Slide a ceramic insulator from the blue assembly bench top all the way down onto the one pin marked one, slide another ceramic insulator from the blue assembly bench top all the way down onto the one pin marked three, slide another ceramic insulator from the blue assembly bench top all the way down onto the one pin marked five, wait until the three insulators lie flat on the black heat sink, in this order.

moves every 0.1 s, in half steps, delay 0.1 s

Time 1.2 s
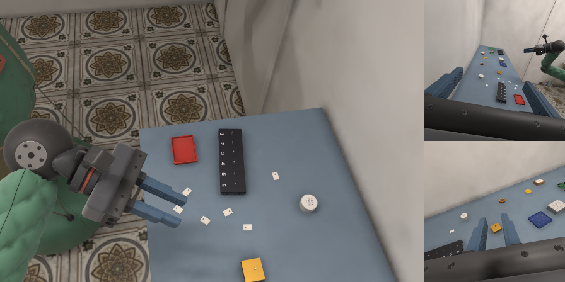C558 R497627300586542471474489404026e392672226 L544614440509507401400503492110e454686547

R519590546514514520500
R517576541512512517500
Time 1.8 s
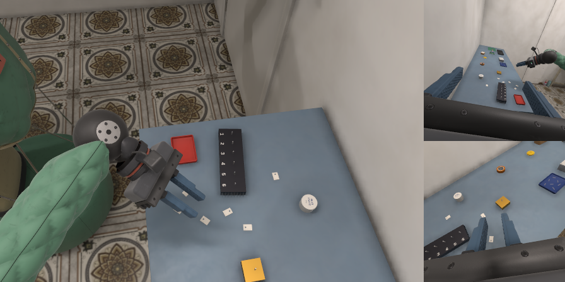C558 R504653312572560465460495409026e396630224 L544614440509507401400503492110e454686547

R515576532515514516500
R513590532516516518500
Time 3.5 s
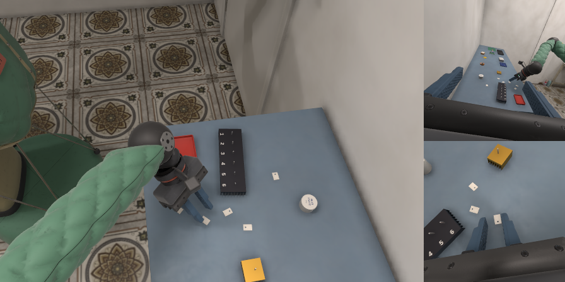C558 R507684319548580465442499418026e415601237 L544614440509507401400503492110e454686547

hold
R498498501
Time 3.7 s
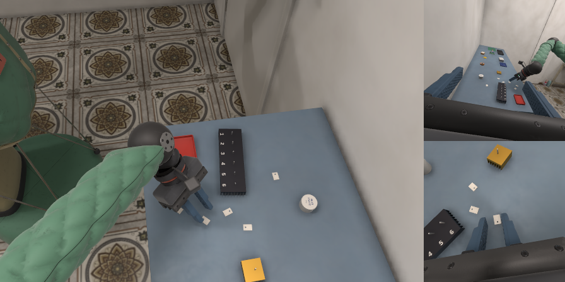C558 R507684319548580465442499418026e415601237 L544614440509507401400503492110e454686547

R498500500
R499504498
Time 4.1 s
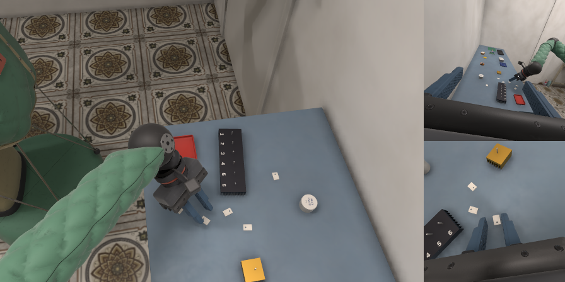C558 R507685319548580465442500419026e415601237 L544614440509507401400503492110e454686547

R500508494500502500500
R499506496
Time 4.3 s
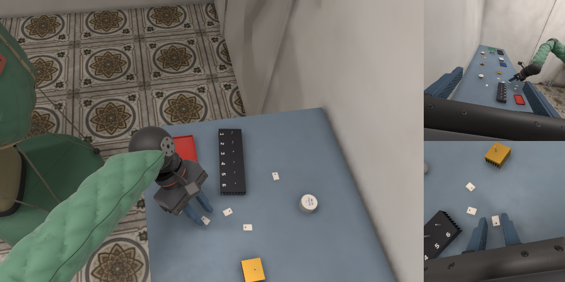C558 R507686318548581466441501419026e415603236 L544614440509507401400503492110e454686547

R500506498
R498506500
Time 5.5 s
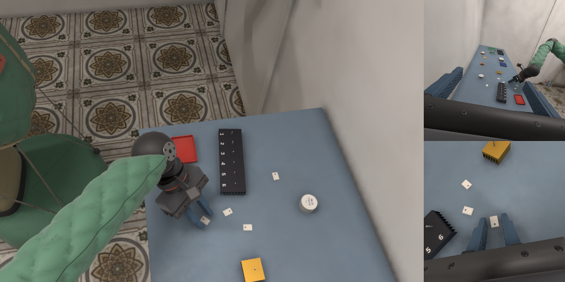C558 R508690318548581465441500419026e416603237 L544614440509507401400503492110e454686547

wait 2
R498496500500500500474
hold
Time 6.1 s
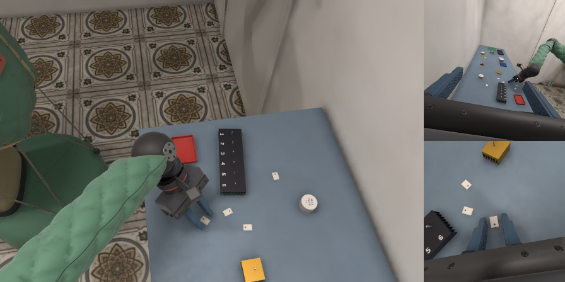C558 R508690317548581465441500419017e416603237 L544614440509507401400503492110e454686547

hold
hold
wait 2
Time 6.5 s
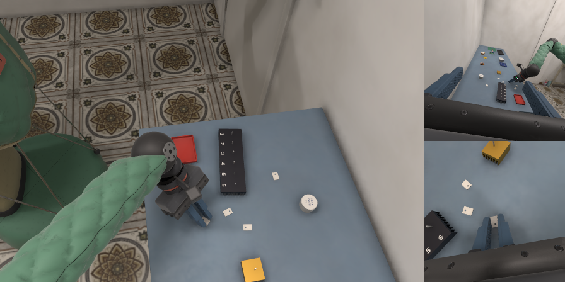C558 R508690317548581465441500419013e416603237 L544614440509507401400503492110e454686547

R498480501
R497462503
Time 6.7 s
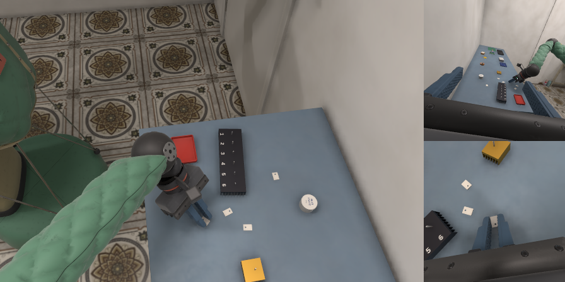C558 R508690317548581465441500419013e416603237 L544614440509507401400503492110e454686547

R502442517500492500500
R510434535500484500500
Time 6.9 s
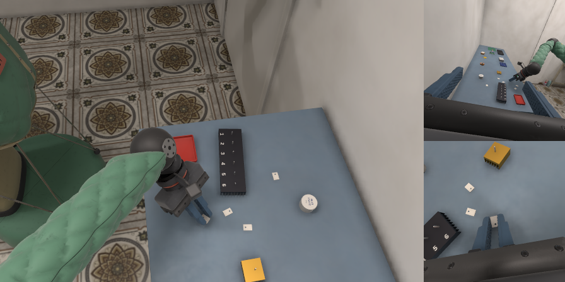C558 R508685318548581465441500419013e415603236 L544614440509507401400503492110e454686547

R520446569500480500500
R530468596500480498500
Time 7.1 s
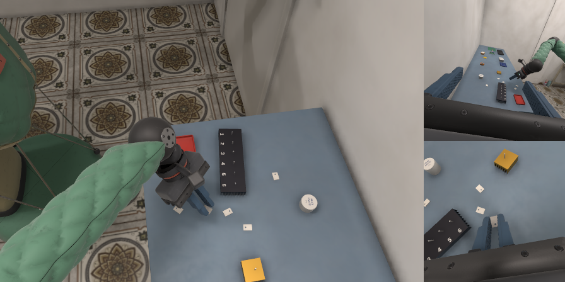C558 R509678322550581469447500415013e415599237 L544613440509507401400503492110e454686547

R535488610500480500500
R534496612500480500500
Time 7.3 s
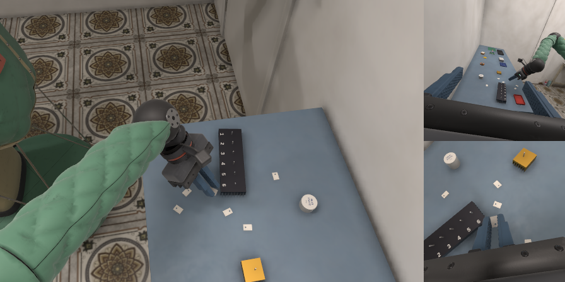C558 R513676333553580472453500412013e422590244 L544614441509507401400503492110e454686547

R532496611502478499500
R530496611502478499500
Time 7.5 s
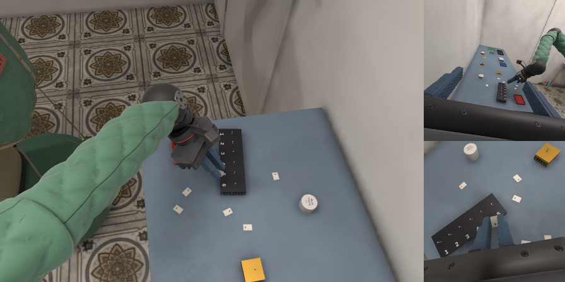C558 R517676345554580476460499409013e430583253 L545614440508507401400502492110e454686547

R531498609502480500500
R531500607500480500500
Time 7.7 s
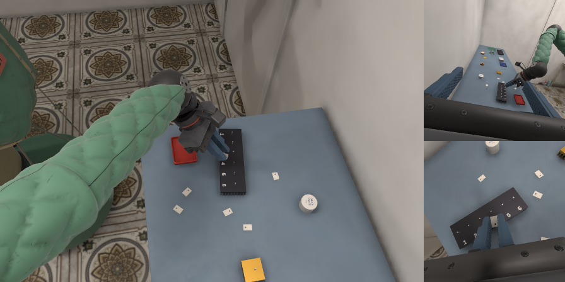C558 R520676356556580480467500406013e438578262 L544614440509507401400503492110e454686547

R528504594500478500500 L498498501
R522510576502480499500e555506553
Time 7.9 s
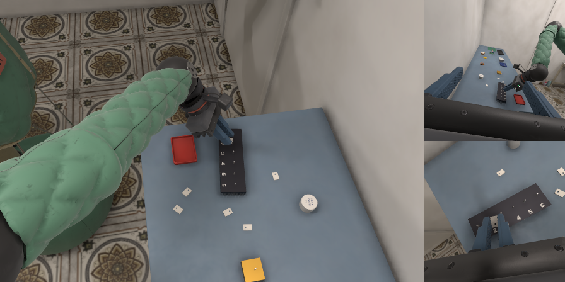C558 R523677367557581484473499404013e445574271 L544614441509507401400503492110e454686547

R515516549502484499500e542516531
R506518524500488498500
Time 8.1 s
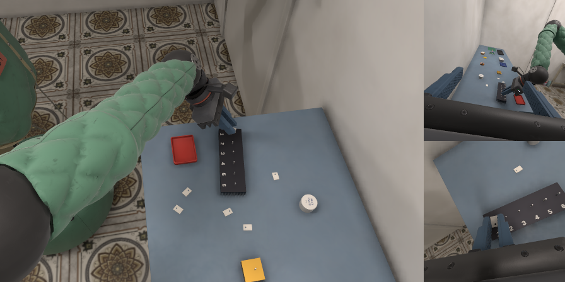C558 R526679374558581488480500402013e450573277 L544614441509507401400503492110e454686547

R502510509
hold
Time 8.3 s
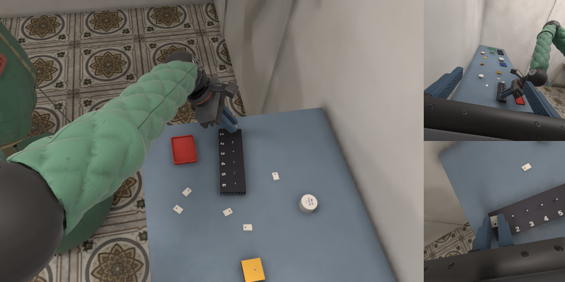C558 R526681376559580490484500401013e453575278 L544614440509507401400503492110e454686547

hold
R498496501
hold
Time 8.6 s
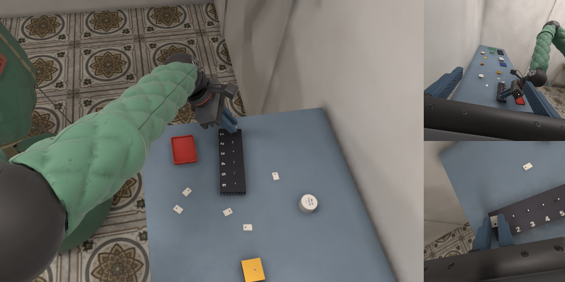C558 R527681376559580491484500401013e453575278 L544614440509507401400503492110e454686547

hold
R500498492 L497496503
R503498486
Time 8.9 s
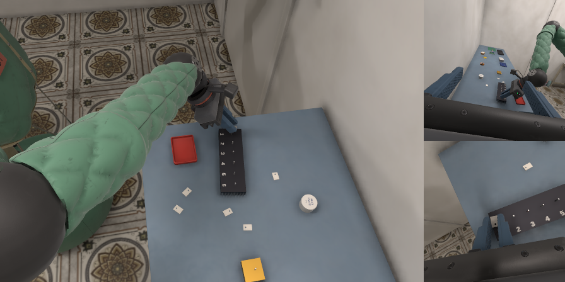C558 R527681376559580491484500401013e453575278 L544614440509507401400503492110e454686547

hold
R499496498
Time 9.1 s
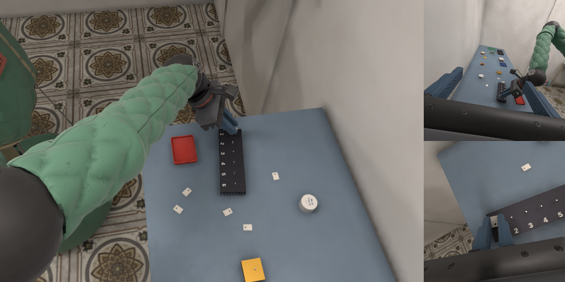C558 R527681375559580491484500401013e452576277 L544614441509507401400503492110e454686547

L498498501
hold
hold
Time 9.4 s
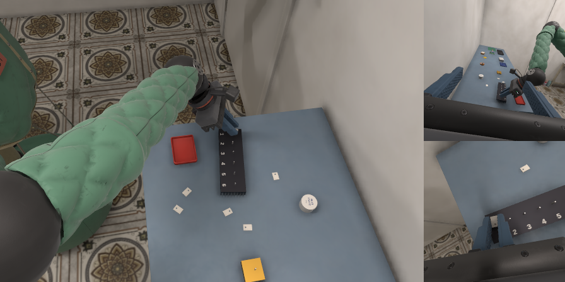C558 R527681374559580491484500401013e452576277 L544614441509507401400503492110e454686547

hold
R500498502
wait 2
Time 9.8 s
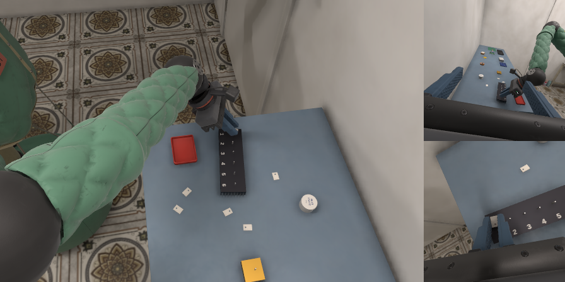C558 R527681374559580491484500401013e452576277 L544614440509507401400503492110e454686547

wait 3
R498498501
R498500501
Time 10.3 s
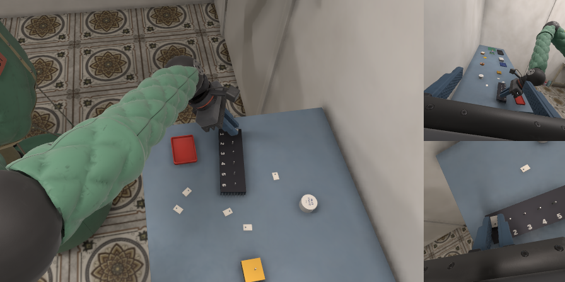C558 R527681374559580491484500401013e452576277 L544614440509507401400503492110e454686547

R498502501
R498502501
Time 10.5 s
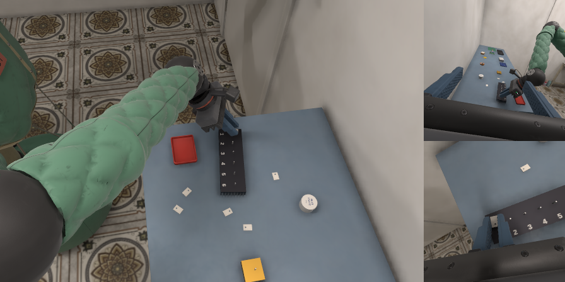C558 R527682374559580491484500401013e452576277 L544614440509507401400503492110e454686547

R498502501
R498504501
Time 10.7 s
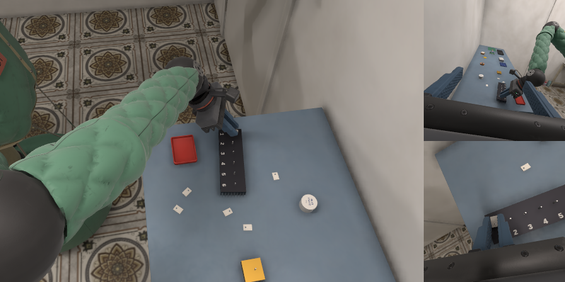C558 R527682374559580491484500401013e453576277 L544614440509507401400503492110e454686547

R498506501
R498506501
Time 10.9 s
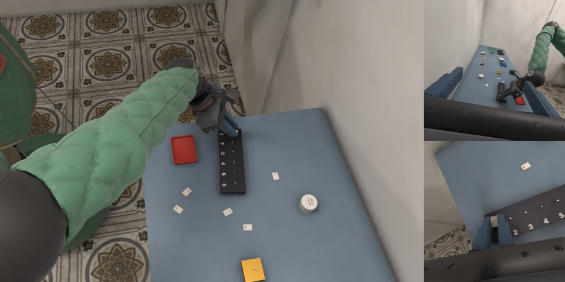C558 R527683374559580491484500401013e453576277 L544614440509507401400503492110e454686547

R498506501
R498506501
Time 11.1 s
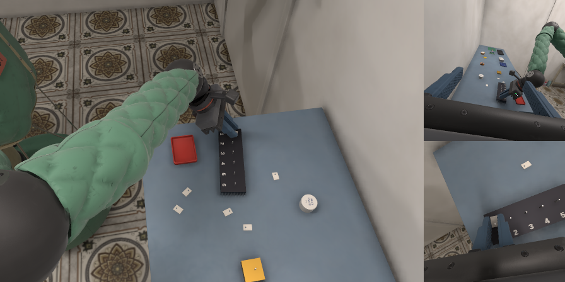C558 R527684374559580491484500401013e453577277 L544614440509507401400503492110e454686547

hold
hold
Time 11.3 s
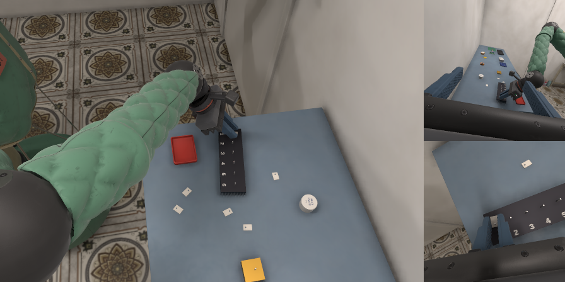C558 R527685374559580491484500401013e454577277 L544614440509507401400503492110e454686547

hold
R498498501500500500514
R498498501500500500507
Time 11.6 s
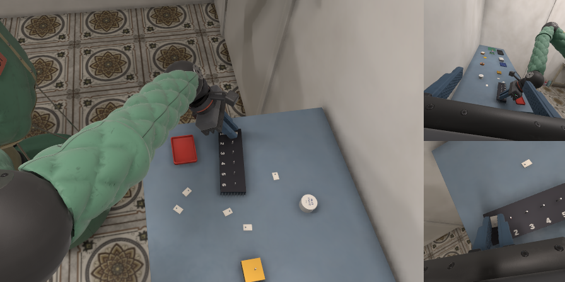C558 R527685374559580491484500401013e454577277 L544614440509507401400503492110e454686547

hold
hold
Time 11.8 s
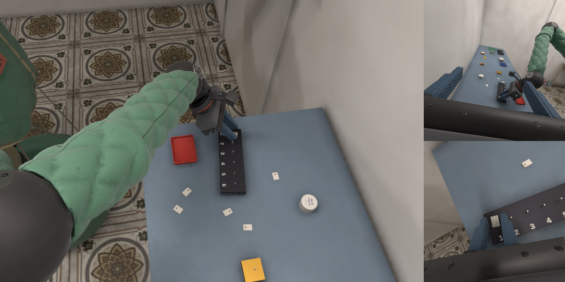C558 R527685374559580491484500401027e454577277 L544614440509507401400503492110e454686547

hold
hold
R498488500
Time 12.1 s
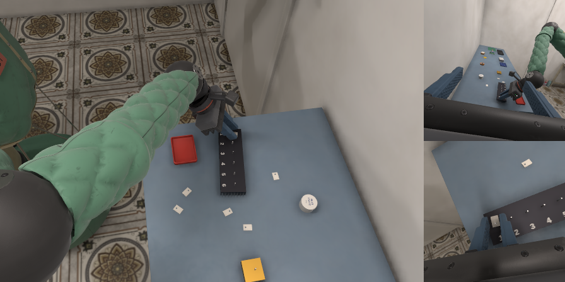C558 R527685374559580491484500401020e454577277 L544614440509507401400503492110e454686547

R499474496
R499460479500498500506
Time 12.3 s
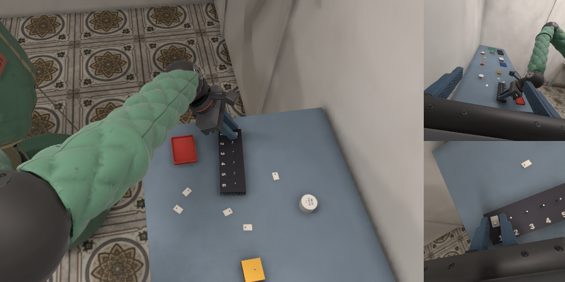C558 R527684374559580491484500401020e454577277 L544614440509507401400503492110e454686547

R502454451500496500500
R503464422500494500500
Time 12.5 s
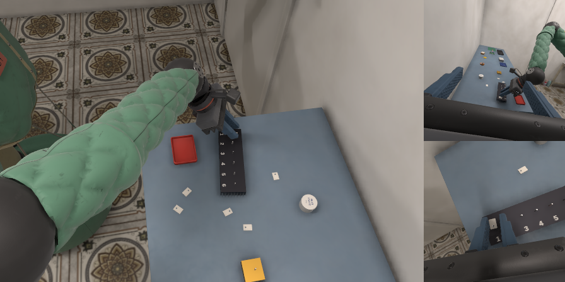C558 R527680371559580491485500401024e451576275 L544614441509507401400503492110e454686547

R506480401500494498500
R507492390499494498500 L498498500
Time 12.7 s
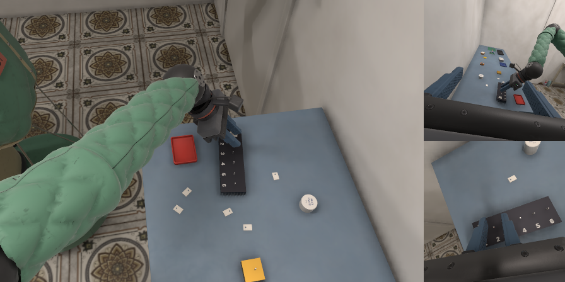C558 R528676362559580493487500401026e444578267 L544614441509507401400503492110e454686547

R507496390499494498500
R507496388499494498500
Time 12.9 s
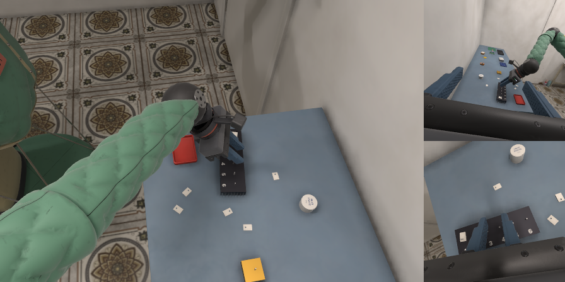C558 R529676350560580494490500401026e436583257 L544614440509507401400503492110e454686547

R507496390500494498500 L497496503
R506498392500492500500
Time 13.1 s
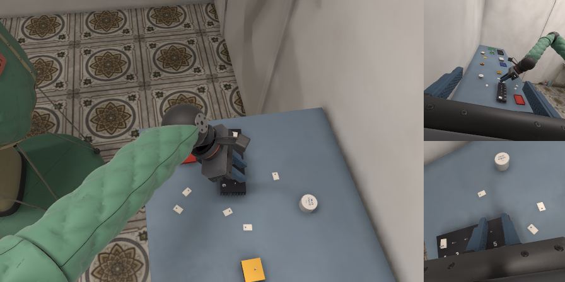C558 R530676338561579496492500400026e426590247 L544614440509507401400503492110e454686547

R506502394498492500500
R505514406499494498500
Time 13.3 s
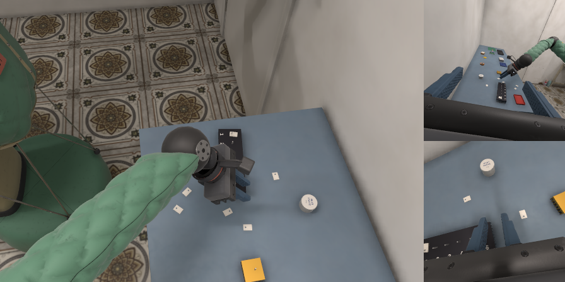C558 R531677327560580498495501400026e417599239 L544614440509507401400503492110e454686547

R503530431499494498500
R500538457
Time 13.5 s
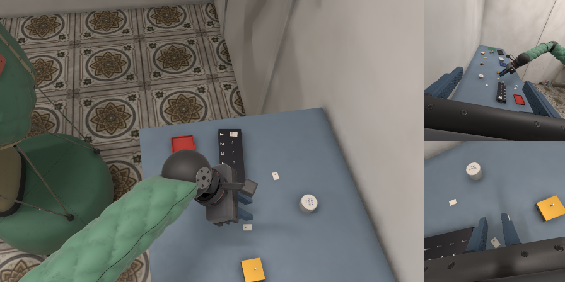C558 R532679317561579499498501400026e410609233 L544614440509507401400503492110e454686547

R500532482498496500500
R499520496
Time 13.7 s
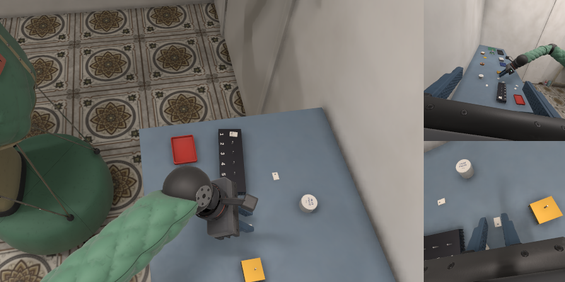C558 R532684314561579500499500400026e407615230 L544614440509507401400503492110e454686547

R496506501 L497496503
hold
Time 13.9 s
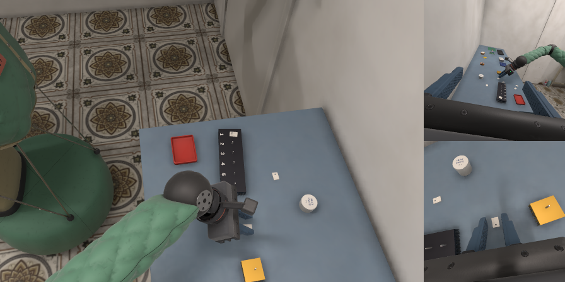C558 R532686313561579500500500400026e407617230 L544614440509507401400503492110e454686547

hold
hold
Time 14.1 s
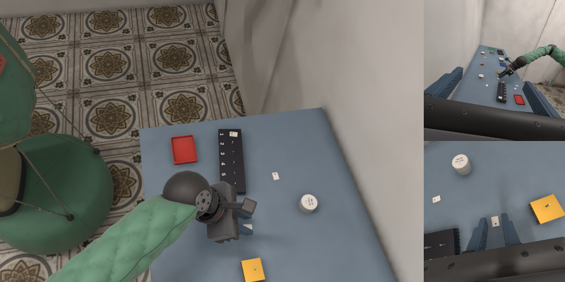C558 R532686313561579500500500400026e406617229 L544614440509507401400503492110e454686547

R500504502500500498500 L498498501
R501512502
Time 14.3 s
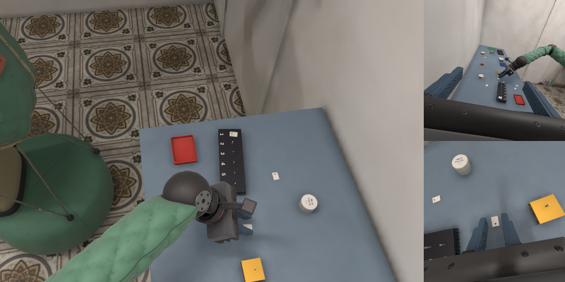C558 R532686313561579500500500400026e406617229 L544614440508507401400503492110e454686547

R502514500
R500510502
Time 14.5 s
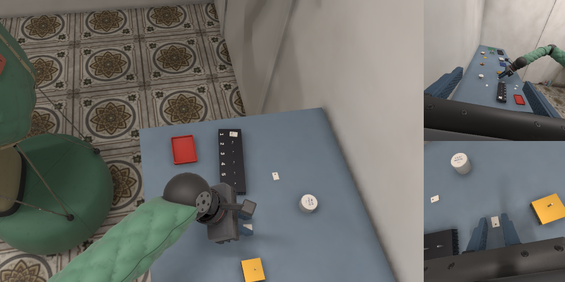C558 R532688314562579500500500400026e407617230 L544614440509507401400503492110e454686547

R498506501
R498502501
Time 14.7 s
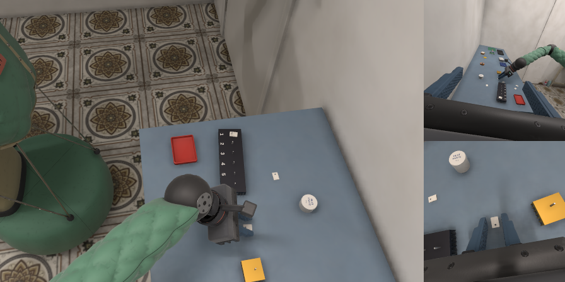C558 R533689314562579500500500400026e408617230 L544614440509507401400503492110e454686547

R498500500
hold
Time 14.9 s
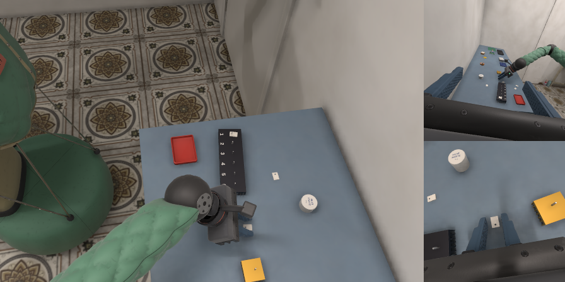C558 R533690314562579500500500400026e408617230 L544614440509507401400503492110e454686547

hold
R498496501500500500474
hold
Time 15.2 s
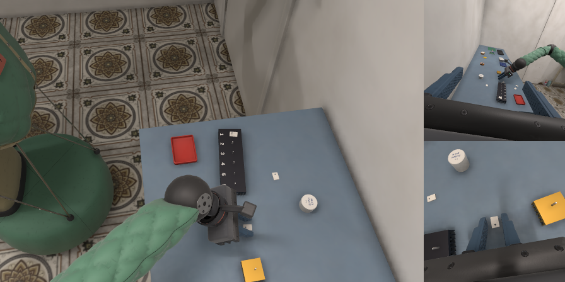C558 R533690314562578500500500400026e408617230 L544614440509507401400503492110e454686547

hold
hold
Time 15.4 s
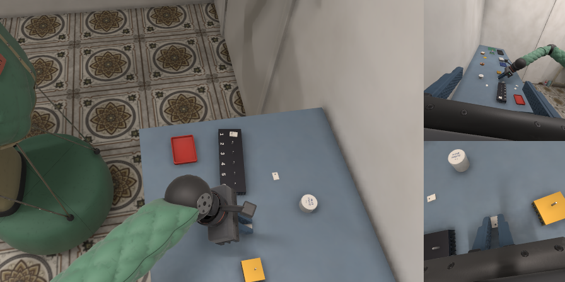C558 R533690314562579500500500400013e408617230 L544614440509507401400503492110e454686547

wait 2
R496482499e507494504
R497464503e507492504
